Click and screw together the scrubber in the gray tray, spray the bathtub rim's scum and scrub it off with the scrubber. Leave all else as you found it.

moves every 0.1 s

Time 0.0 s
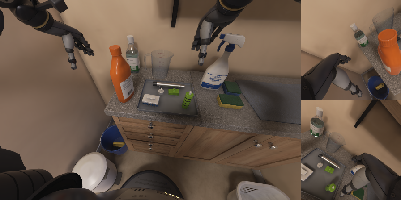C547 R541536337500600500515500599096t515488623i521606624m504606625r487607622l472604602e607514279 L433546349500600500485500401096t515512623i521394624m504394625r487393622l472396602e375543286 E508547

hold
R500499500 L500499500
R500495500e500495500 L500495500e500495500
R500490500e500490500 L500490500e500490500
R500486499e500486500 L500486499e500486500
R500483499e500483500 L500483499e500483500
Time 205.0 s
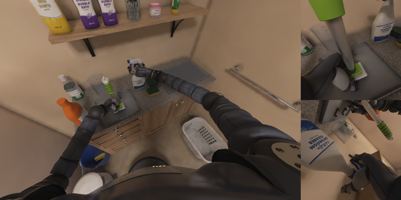C554 R476608402452491588412501452086t515497625i524596625m507598625r490541564l479539558e572593314 L442653345538591519545499411069t515495624i521412625m504411625r487405621l472408608e409624238 E490554

Rr500500502 Lr500504501
Rm500498500 Lr500505500
Rr500499501 Lr500505500
R501500501r500499501 Lr500504500
R501501501m499498500
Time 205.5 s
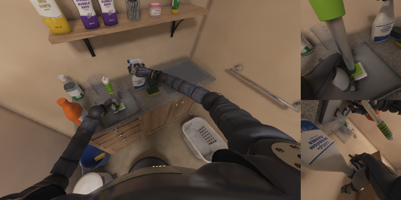C554 R476608402452491588412501452085t515497625i524596625m507598625r490540566l479539559e572593314 L442653345538591519545499411069t515495624i521412625m504411625r488410621l472409609e409624238 E490554

Rm499497500
hold
hold
R499500500t500495499i500506500m501504500 L499496499
Rm501505501 L498492498r500500501
R500500497m501505501 L494484497
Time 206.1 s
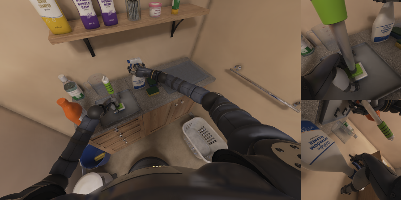C554 R476609402453491588412501452093t515493624i524602625m506600625r490540566l479539559e571593314 L442652344538591518545499411069t515495624i521412625m504411625r488411622l472409609e408624238 E490554

R503500493t500498500m500502500 L492479496
R508500485 L491476495r500500499
R512499478 L490476495
R514498474 L491476495
R515497474 L491477495
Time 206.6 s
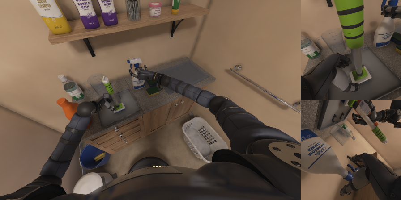C554 R481608394453492588412501452096t515491624i524602625m506602625r490540566l479539559e581596309 L437640342538591519545499411069t515495624i521412625m504411625r488411621l472409609e403621238 E490554

R514496475 L490476495
R513494476 L490477495
R513492476 L490477495
R513492477 L491478496
R508495485 L494486497
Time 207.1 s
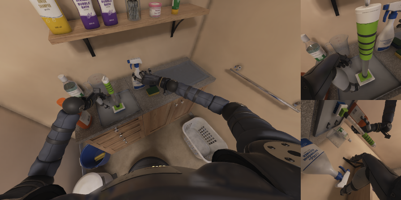C554 R488605381453492588412501453096t515491624i524602625m506602625r490540566l479539559e594597301 L432627339538591519546499411069t515495624i521412625m504411625r488411621l472409609e397617240 E490554

hold
hold
hold
hold
hold
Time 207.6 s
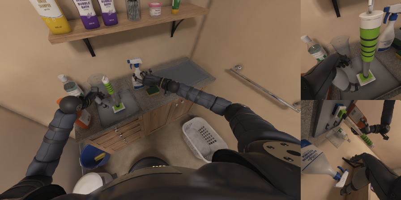C554 R488605379452491588412501452096t515491624i524602625m506602625r490540566l479539559e595597300 L431626339538591518545499411069t515495624i521412625m504411625r488411621l472409609e397617240 E490554

hold
hold
hold
hold
hold
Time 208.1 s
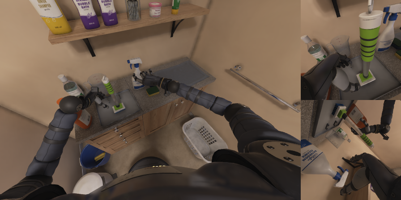C554 R488605379452491588412501452096t515491624i524602625m506602625r490540566l479539559e595597300 L431626339538591518545499411069t515495624i521412625m504411625r488411621l472409609e397617240 E490554

hold
hold
hold
hold
hold
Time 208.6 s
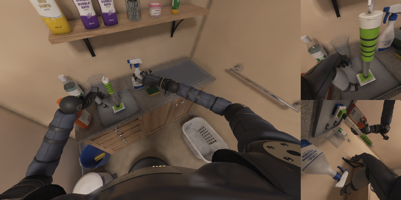C554 R488605379452491588412501452096t515491624i524602625m506602625r490540566l479539559e595597300 L431626339538591518545499411069t515495624i521412625m504411625r488411621l472409609e397617240 E490554

done
